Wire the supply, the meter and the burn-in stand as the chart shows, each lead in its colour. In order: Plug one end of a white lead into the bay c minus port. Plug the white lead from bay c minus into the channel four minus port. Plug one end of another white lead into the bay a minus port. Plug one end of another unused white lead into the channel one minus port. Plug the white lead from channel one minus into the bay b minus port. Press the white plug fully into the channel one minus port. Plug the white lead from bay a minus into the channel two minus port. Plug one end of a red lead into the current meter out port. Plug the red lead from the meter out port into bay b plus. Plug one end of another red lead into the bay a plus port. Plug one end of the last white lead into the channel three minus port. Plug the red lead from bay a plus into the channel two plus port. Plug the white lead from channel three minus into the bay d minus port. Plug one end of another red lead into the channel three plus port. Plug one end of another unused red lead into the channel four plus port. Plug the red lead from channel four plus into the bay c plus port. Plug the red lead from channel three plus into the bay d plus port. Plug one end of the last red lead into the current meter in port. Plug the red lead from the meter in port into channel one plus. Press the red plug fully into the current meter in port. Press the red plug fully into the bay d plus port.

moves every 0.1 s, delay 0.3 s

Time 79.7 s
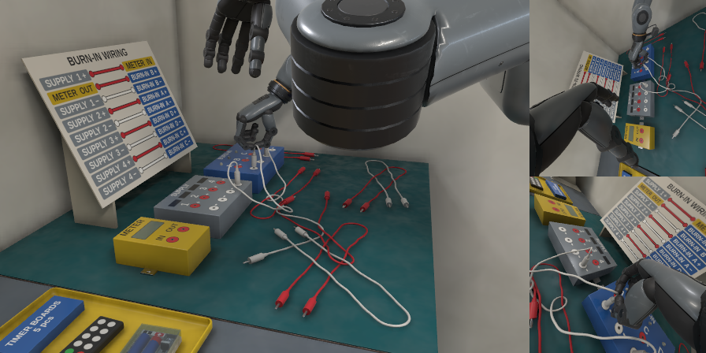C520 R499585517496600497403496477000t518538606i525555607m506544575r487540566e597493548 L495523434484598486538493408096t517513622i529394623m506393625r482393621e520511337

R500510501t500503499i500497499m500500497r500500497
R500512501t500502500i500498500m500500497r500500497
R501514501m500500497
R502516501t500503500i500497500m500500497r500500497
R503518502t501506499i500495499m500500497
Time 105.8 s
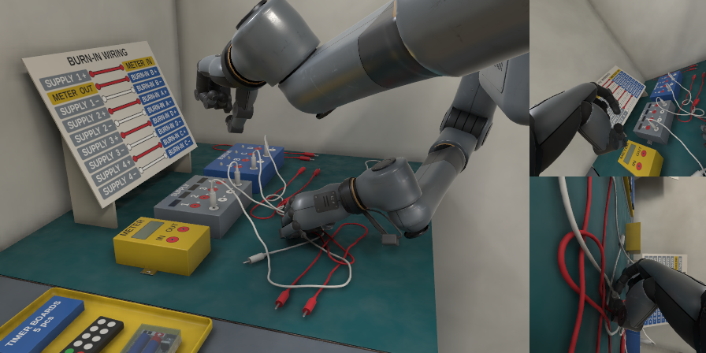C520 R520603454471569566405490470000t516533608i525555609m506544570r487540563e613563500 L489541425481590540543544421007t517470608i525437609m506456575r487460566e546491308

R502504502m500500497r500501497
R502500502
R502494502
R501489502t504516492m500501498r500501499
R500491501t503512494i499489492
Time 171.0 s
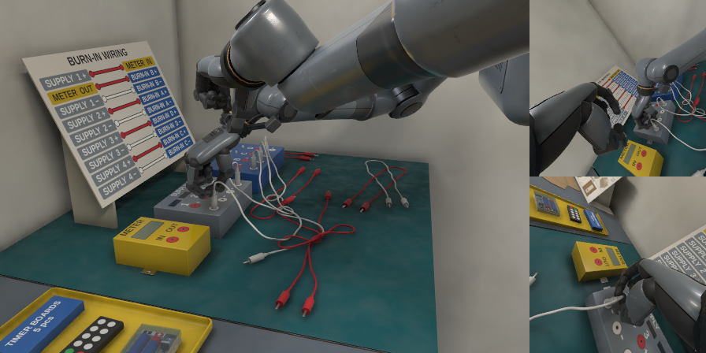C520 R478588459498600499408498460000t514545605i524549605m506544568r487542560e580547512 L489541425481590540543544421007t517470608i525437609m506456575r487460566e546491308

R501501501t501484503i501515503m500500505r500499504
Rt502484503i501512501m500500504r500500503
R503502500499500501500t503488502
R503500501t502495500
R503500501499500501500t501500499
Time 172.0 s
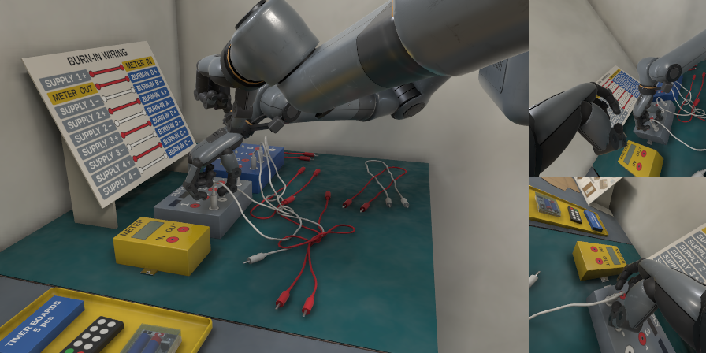C520 R479589460497600498408497460011t518527607i526565609m506543575r487540567e582548513 L489541425481590539543544421007t517470608i525437609m506456575r487460566e546491308

R501506501
hold
hold
hold
R499497498t500504500i500496500
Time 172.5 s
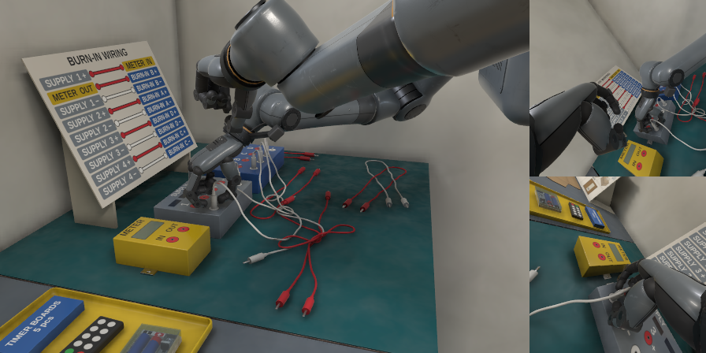C520 R479593460497600498408497460010t518527607i526565609m506543575r487540567e582549512 L489541425481590539543544421007t517470608i525437609m506456575r487460566e546491308

R499495497
R500496498i500496500
R500498499t500502500i500496500
Rt500497500i500496500
Ri500496500
Ri500496501
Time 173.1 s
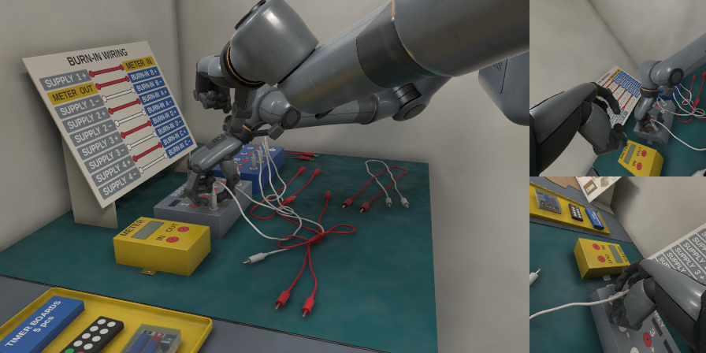C520 R479591459497600498408497460005t517531608i525561609m506543575r487540567e582549512 L489541425481590539543544421007t517470608i525437609m506456575r487460566e546491308

Ri500496500
Ri500495500
Rt500501500i500499500
Rt500504499i500498498m500500499r500500499
Rt501507498i500495496m500500497r500500497
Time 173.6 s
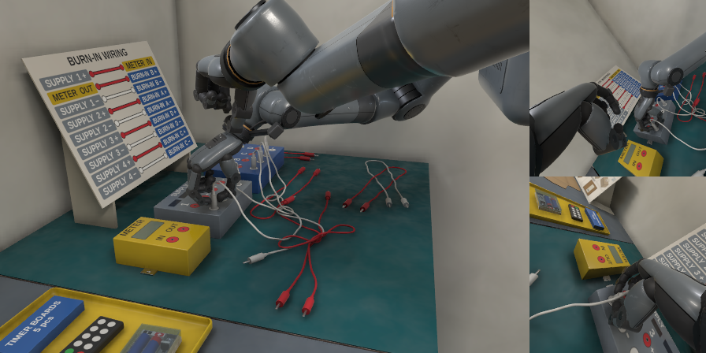C520 R479591459497600498408497460005t517528608i525555609m506543575r487540567e582549512 L489541425481590539543544421007t517470608i525437609m506456575r487460566e546491308

Rt501507497i500494496
Rt501504498i500496497m500500497r500500497
Rt500506498i499493497m500500497r500500497
Rm500500497r500500497
R501499500m500500497r500500497
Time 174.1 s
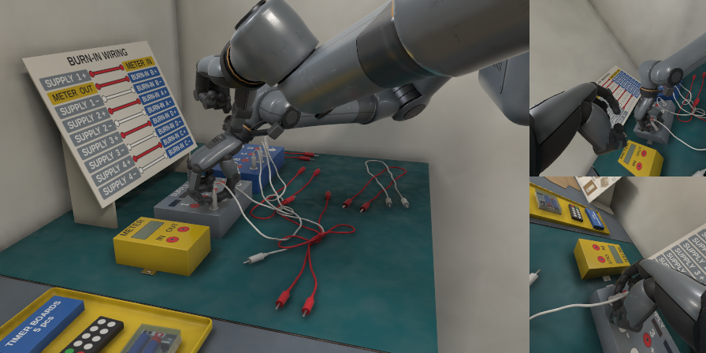C520 R479591459497600498408497460001t518531607i525554608m506544572r487540564e582549512 L489541425481590539543544421007t517470608i525437609m506456575r487460566e546491308

R501498500t501506498m500500497r500500497
Rm500500497
R500497500t502508497i499491495m500500497r500501498
Rt502509496i499490494m500500497
Rt502510496i499489493m500501498r500501499
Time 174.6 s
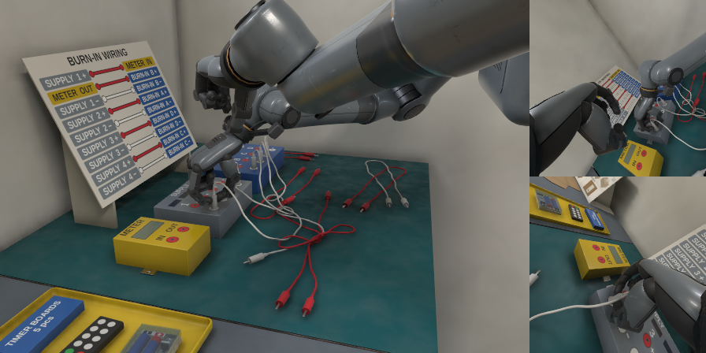C520 R479591459497600498408497460001t517531607i525554609m506544567r487541559e582549512 L489541425481590539543544421007t517470608i525437609m506456575r487460566e546491308

Rr500501499
Rm500501499r500501499
Rr500501499
hold
hold
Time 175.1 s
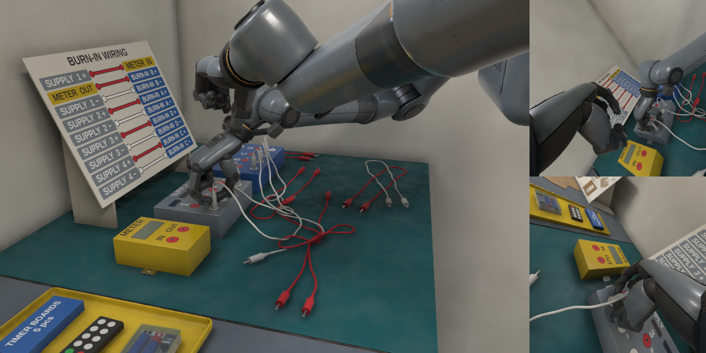C520 R479591459497600498408497460001t517531608i524553610m506545563r486542557e582549512 L489541425481590539543544421007t517470608i525437609m506456575r487460566e546491308

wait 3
R500499500t501505498i499494496
R500501500t500500499i500499500
Rt500499500i500501500
Rt500498500i500502500
Rt500498500i500503500
Rt500497500i500503500
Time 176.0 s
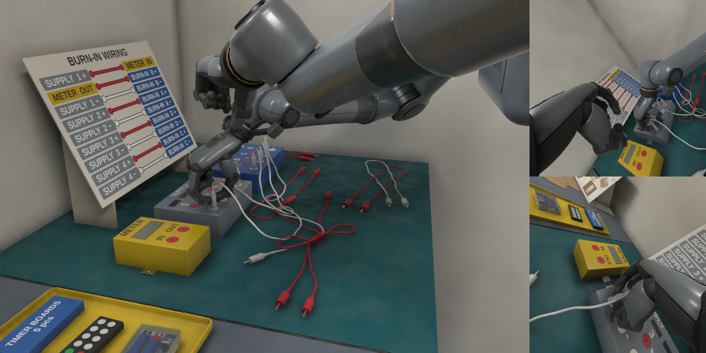C520 R479591459497600498408496460002t516530607i524554610m506545563r486543556e581549512 L489541425481590539543544421007t517470608i525437609m506456575r487460566e546491308

R500499500t501496500i501508500m500499504r500499504
R500496500t501498500i501507499m500500506r500499505
R500490501t501502500m500500506r500499505
R499486502t500504500m500500506r500499505
R498482503500499500500t500503500m500500505r500499505
R498480503501496500500m500499504r500499504
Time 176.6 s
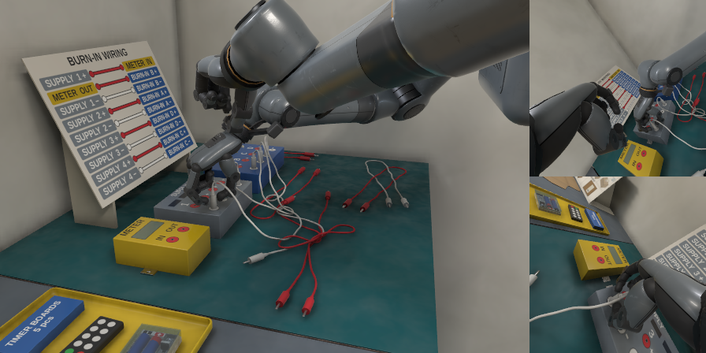C520 R479590459497600498408497460011t517526608i525563609m506544568r487542560e581548512 L489541425481590539543544421007t517470608i525437609m506456575r487460566e546491308

R501484501502492500500
R504490496503489500500
R508497492503485500500m500500501
R511502490503482500500
R512503489503481501500i500499500
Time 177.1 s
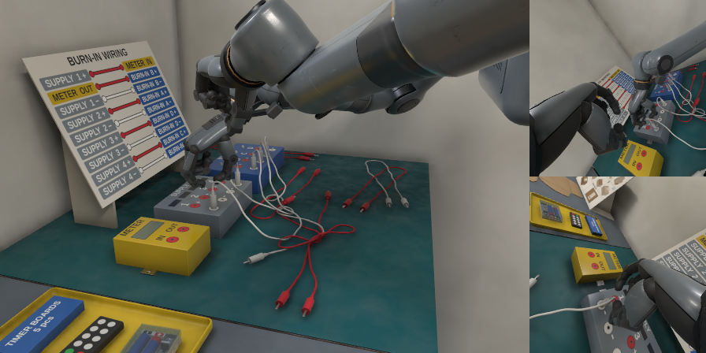C520 R478581460497600500412497453008t517529608i525564609m506543574r487540566e579544515 L489541425481590539543544421007t517470608i525437609m506456575r487460566e546491308

R512503489503481502500
R511503489502482502500
R511503489501482503500
R511503489500481504500
R510503490500481504500
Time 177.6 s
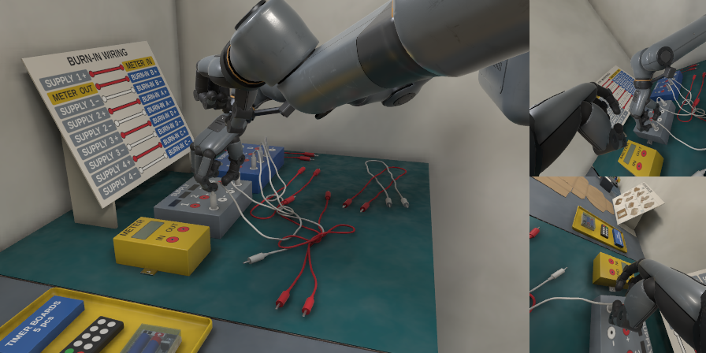C520 R484582454494600505433499426007t517529608i525563609m506544575r487540566e578541518 L489541425481590539543544421007t517470608i525437609m506456575r487460566e546491308

R509502490499482505500
R509503489499482506500
R510504489499482507500
R509503490498482507500
R509503490497483508500
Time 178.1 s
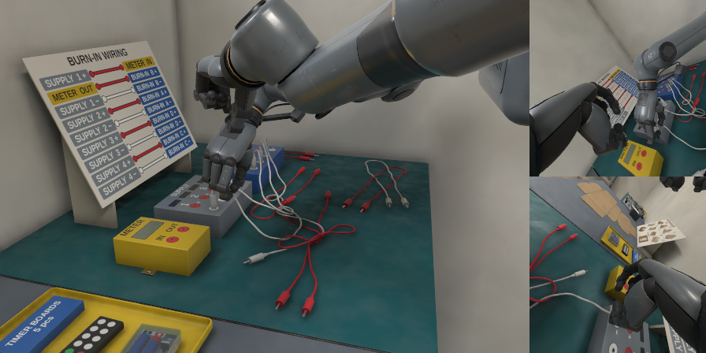C520 R489584448484599501462495408007t517529608i525563609m506544575r487540566e578540521 L489541425481590539543544421007t517470608i525437609m506456575r487460566e546491308

R508503490497484509500
R508504490496484509500
R508504490496484510500
R507504490496485511500
R507503490495486511500
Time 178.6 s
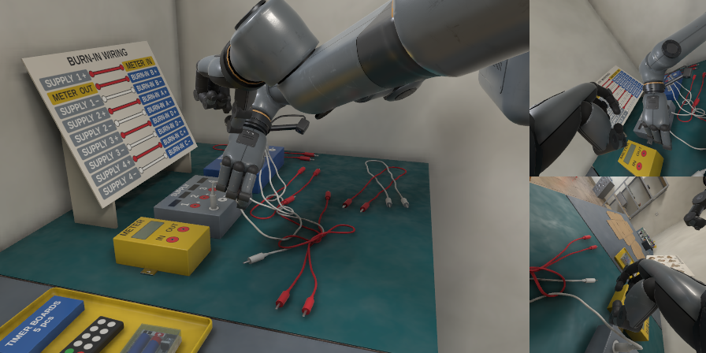C520 R494586442470595489495487401007t517529608i525563609m506544575r487540566e580540522 L489541425481590539543544421007t517470608i525437609m506456575r487460566e546491308

R507503491495486512500
R507503491495487513500
R507503490494487513500
R506503490494488513500
R505505492495490512500
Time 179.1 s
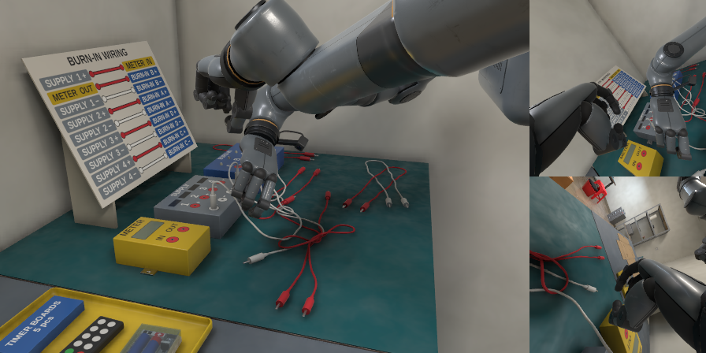C520 R497587436456585471525481405007t517529608i525563609m506544575r487540566e584543521 L489541425481590539543544421007t517470608i525437609m506456575r487460566e546491308

R504506494496493510500
R503507497497495507500
R501505498
R501503499500499501500
R501501500500500501500
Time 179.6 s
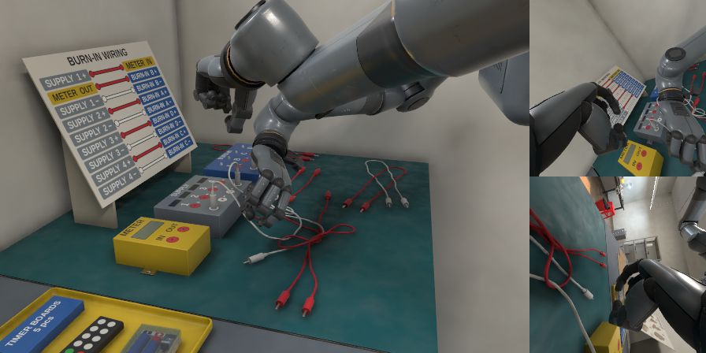C520 R499589431446571455545480413007t517529608i525563609m506544575r487540566e587546519 L489541425481590539543544421007t517470608i525437609m506456575r487460566e546491308

hold
R500500500
hold
hold
R501508499
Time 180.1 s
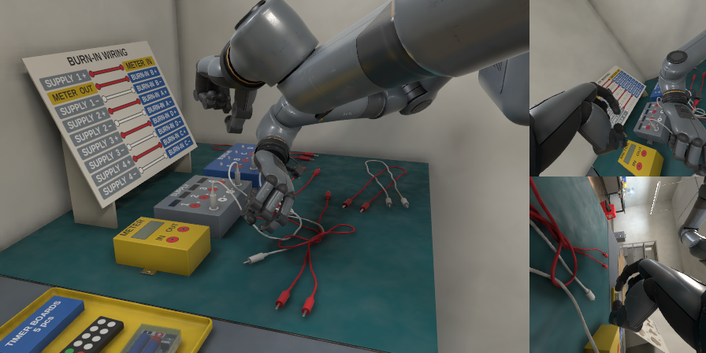C520 R500590431445569454547480414007t517529608i525563609m506544575r487540566e588547519 L489541425481590539543544421007t517470608i525437609m506456575r487460566e546491308

R502517497500499500500e498502496
R502525496
R502528496500499500500
R502524497
R501518499
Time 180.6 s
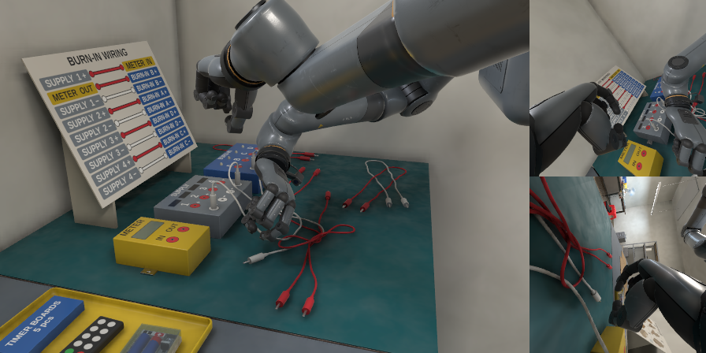C520 R500597430445569453548480414007t517529608i525563609m506544575r487540566e587548517 L489541425481590539543544421007t517470608i525437609m506456575r487460566e546491308

R501511500
R501506501
R500503501
hold
hold
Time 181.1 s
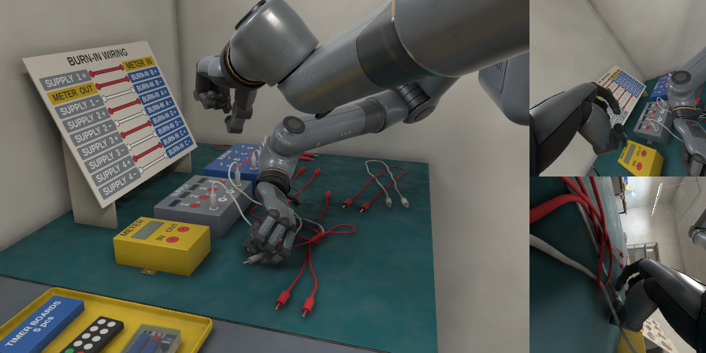C520 R501605429446569453548480415007t517530607i525563609m506544575r487540566e587551514 L489541425481590539543544421007t517470608i525437609m506456575r487460566e546491308

R500503500t501502500i500497500
R500504500t501504500i500495500
hold
Rt500503500i499495500
Rt500502500
Rt500502500i500495500
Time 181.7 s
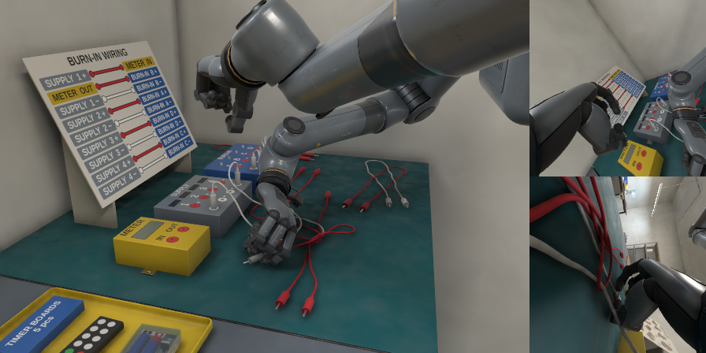C520 R501605429446569452549480415003t517533607i525560609m506544575r487540566e587551513 L489541425481590540543544421007t517470608i525437609m506456575r487460566e546491308

R499500503t500498500
R499496503t501501499i500498499
R499490501t501508497i499493496m500500498r500500498
R500486500t502513495i500491494m500500497r500500497
R500490500t501507497i500494497m500500497
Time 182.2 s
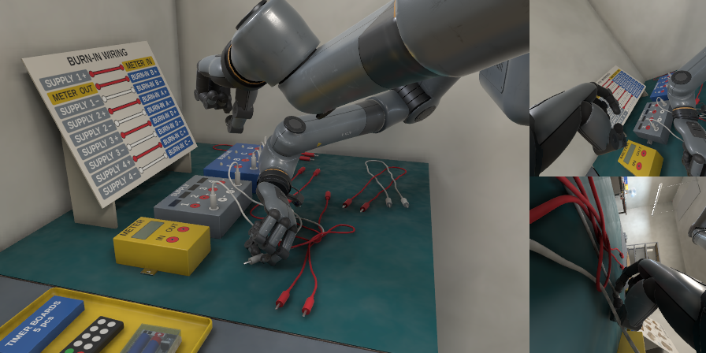C520 R501604429446570453548480415001t517533608i525557609m506544575r487540566e587550514 L489541425481590539543544421007t517470608i525437609m506456575r487460566e546491308

Rm500500497r500500497
Rm500500497r500500497
Rm500500497
R500499500t502508497i500493496m500500497r500500497
R500496500500500499500t502510496i499491495m500500497
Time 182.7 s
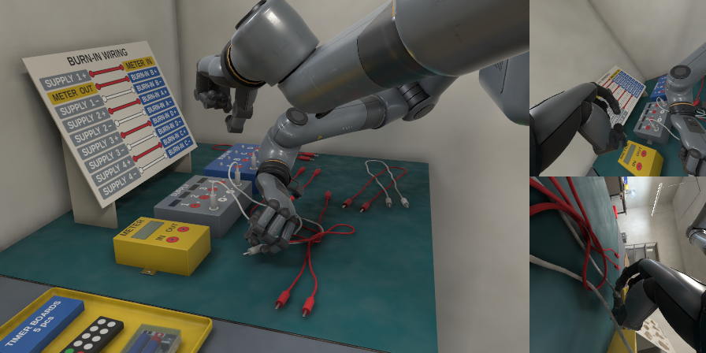C520 R501600429446569453548480415000t517535607i525557609m506544570r487540562e587550515 L489541425481590539543544421007t517470608i525437609m506456575r487460566e546491308

R499492501500501498500t502511495i499490494m500500497r500501497
R496485505500503496500m500500497
R493479508500506492500t502511495i499489494
R490475511500509489500m500501498r500501499
R488475513499511486500
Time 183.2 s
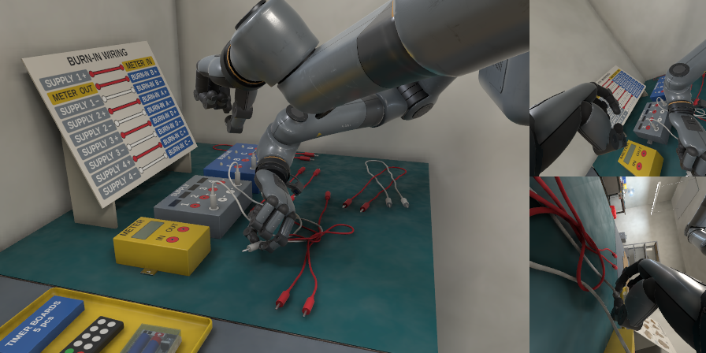C520 R500597430447571454546478414000t516535607i525557609m506544566r487541558e587548516 L489541425481590539543544421007t517470608i525437609m506456575r487460566e546491308

R488476514499512485500
R488477514499512485500
R489479514498512486500e492487509
R490481515498512486500
R491483514498512486500
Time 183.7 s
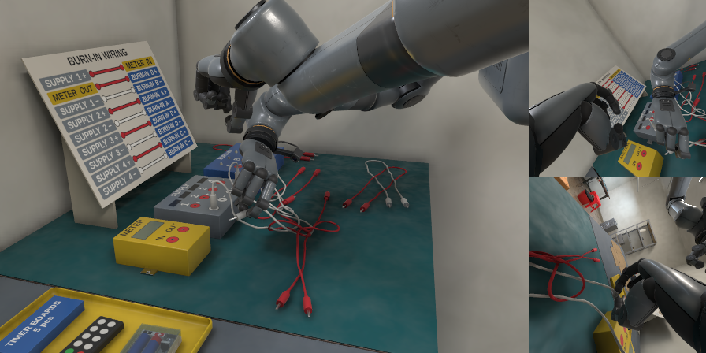C520 R494585437458583463521469407000t516535607i525557609m506545564r487542557e583543521 L489541425481590539543544421007t517470608i525437609m506456575r487460566e546491308

R491484514498513485500
R492486514498513485500
R493488514498512486500
R493489514497512487500
R493490514497513486500
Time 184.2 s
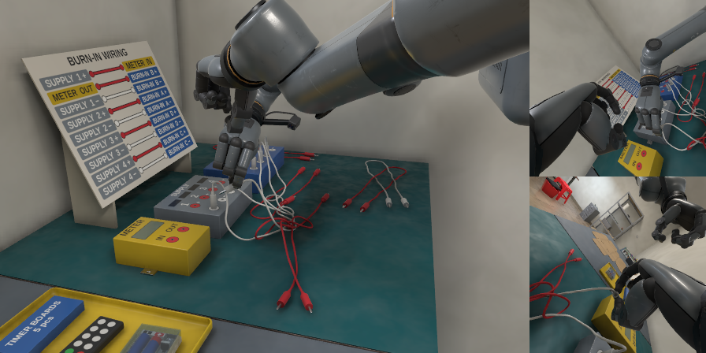C520 R490576445475591468490465407000t516535607i525557609m506545564r487542557e580537525 L489541425481590539543544421007t517470608i525437609m506456575r487460566e546491308

R494492513497513486500
R494493513497513486500
R494494513497513486500
R495495513496513487500
R496497512496512487500
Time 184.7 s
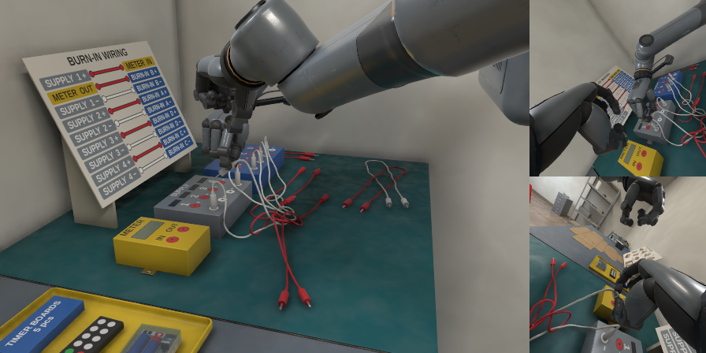C520 R487572453491594467459467415000t516535607i525557609m506545564r487542557e579533527 L489541425481590539543544421007t517470608i525437609m506456575r487460566e546491308

R496498512496512486500
R495498512496513486500
R496499512496513487500
R497500511496512487500
R497501512495512486500
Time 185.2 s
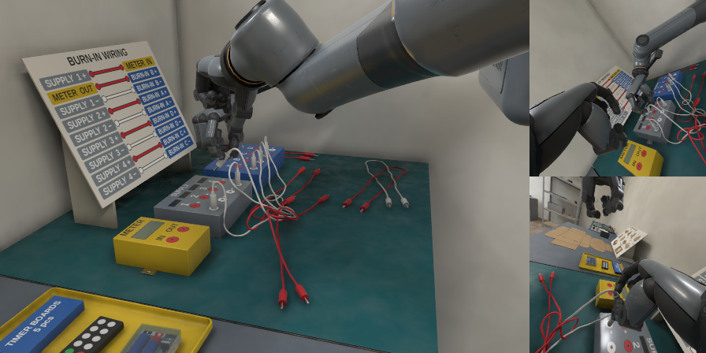C520 R485570459508592461432476430000t516535607i525557609m506545564r487542557e579531529 L489541425481590539543544421007t517470608i525437609m506456575r487460566e546491308

R496501512495513486500
R497502511495513487500
R498503511495512487500t504511495i499489493r500501499
R498504511495512487500
R497504510495512487500
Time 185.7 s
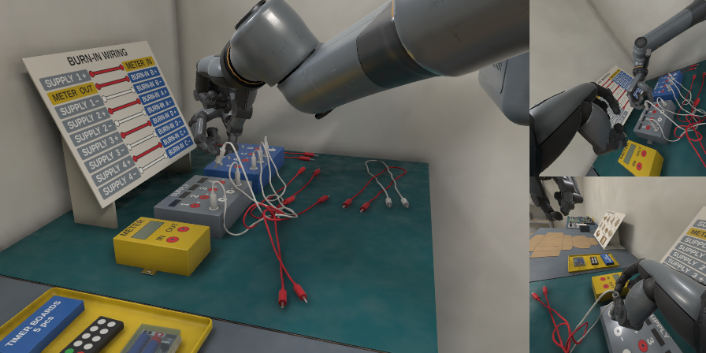C520 R483570465520584450414491450000t516535607i525557609m506545564r487542557e579530530 L489541425481590539543544421007t517470608i525437609m506456575r487460566e546491308

R498505510496511487500
R499509508496509489500
R499515506497507492500
R499520503498504495500
R499521502500502498500e499504496
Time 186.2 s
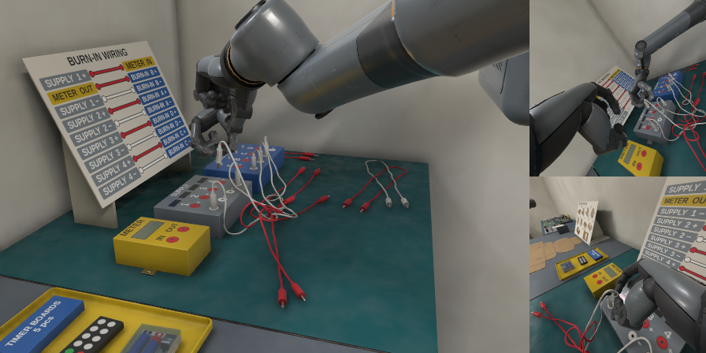C520 R482573470527574438405509469000t516535608i525557609m506545564r486543556e579530530 L489541425481590539543544421007t517470608i525437609m506456575r487460566e546491308

R500518500e499503497
R500511500
R500505500
hold
hold
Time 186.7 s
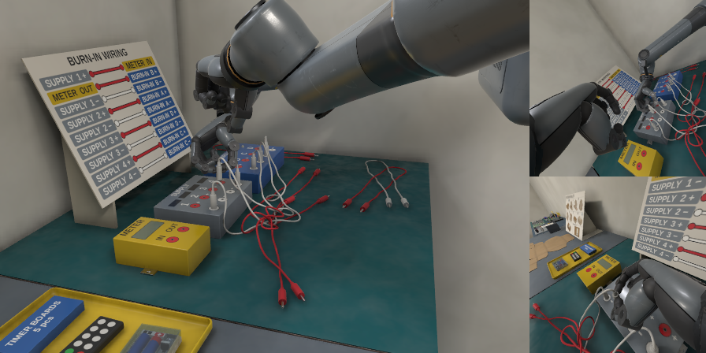C520 R482583471528572436405513473000t516535608i525557609m506545564r486543556e579532528 L489541425481590539543544421007t517470608i525437609m506456575r487460566e546491308

hold
R501502500
R502505499499500500500
R503507497t503510496i499490494
R503507497499500499500
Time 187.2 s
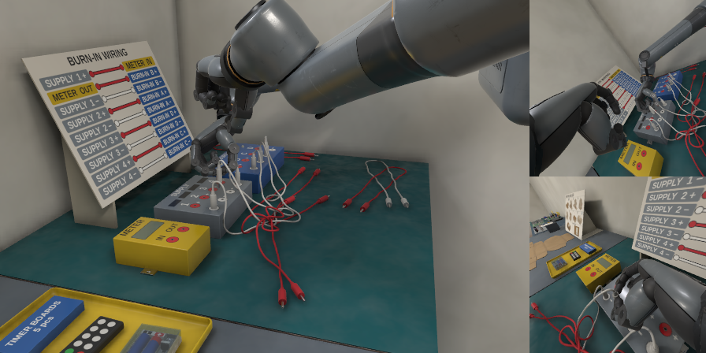C520 R482583471528572436405513473000t516535608i525557609m506545564r486543556e579532528 L489541425481590539543544421007t517470608i525437609m506456575r487460566e546491308

R502507498499500499500
R502507498
R501506499499500500500
R500504500
R500503500
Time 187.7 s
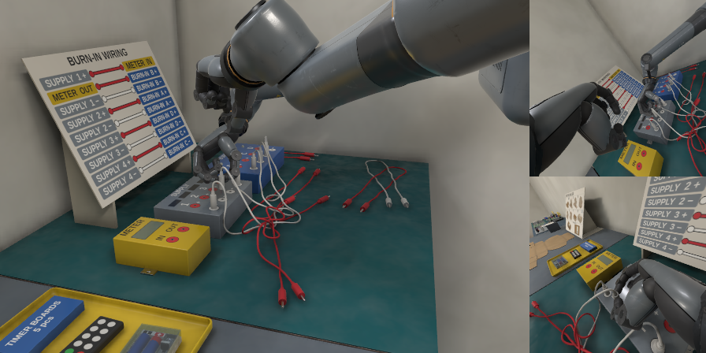C520 R483587469529570435405514473000t517535608i525557609m506545564r486543556e580534527 L489541425481590539543544421007t517470608i525437609m506456575r487460566e546491308

R500503500
R500504500
R500504500
R501504500
R501504500t503510495
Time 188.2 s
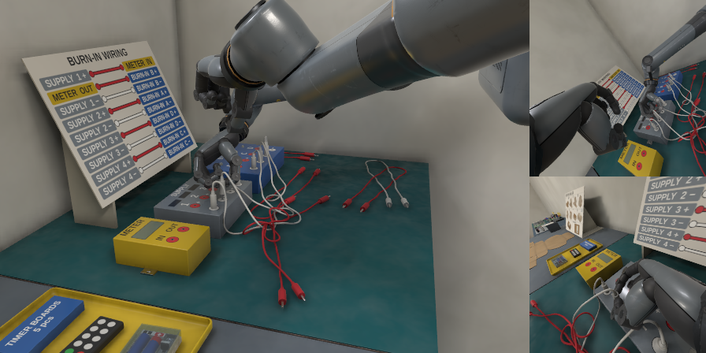C520 R483589469529570434405513473000t517535608i525557609m506545564r486543556e579535526 L489541425481590539543544421007t517470608i525437609m506456575r487460566e546491308

Rt503512494i499488492
Rt503514493i499487491
Rt503516491i499485490
R500503500t504518490i499484489
Rt504520488i499482487
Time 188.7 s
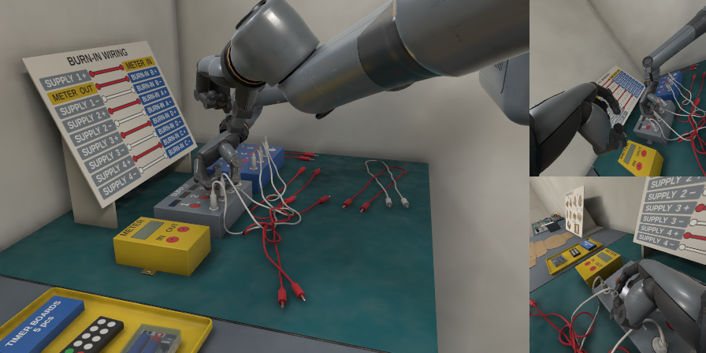C520 R483590469528570434405513473000t518535608i525557609m506545564r486543556e579535526 L489541425481590539543544421007t517470608i525437609m506456575r487460566e546491308

hold
hold
hold
R501504499501500500500t504523486i498480484
Ri498479484
R501505499501500500500
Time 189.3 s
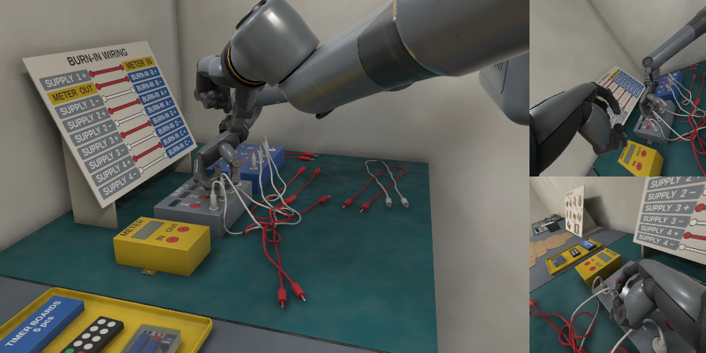C520 R483590470528570434405513473000t518535608i525557609m506545564r486543556e579535525 L489541425481590539543544421007t517470608i525437609m506456575r487460566e546491308

Rt504524485
R500506500
R500506500
R500506500
R500507500
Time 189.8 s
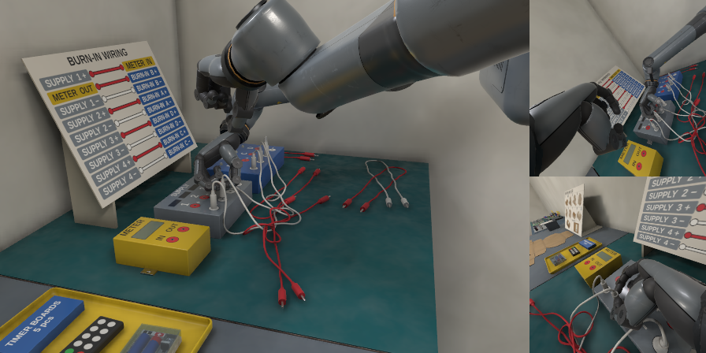C520 R484591469528571435405513473000t517535608i525557609m506545564r486543556e579535525 L489541425481590539543544421007t517470608i525437609m506456575r487460566e546491308

hold
hold
R501502500503500500500t504518490i499483488
R501498500507500501500t501507497i499494496
R501496500511500504500t500499500i500501500
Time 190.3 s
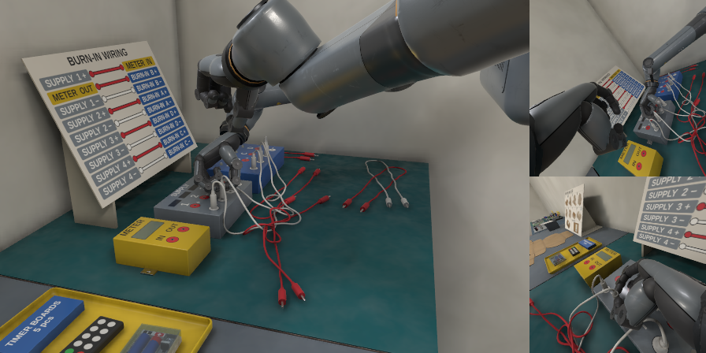C520 R483591469528571435405513473000t517535608i525557609m506545564r486543556e579536525 L489541425481590540543544421007t517470608i525437609m506456575r487460566e546491308

R501494500513500506500t500498500
R501493499514500507500t500497500i500502500
R501493498514500508500i500502500
R501494498514500508500i500502500
R501495499514500507500i500502500m500499504r500498504
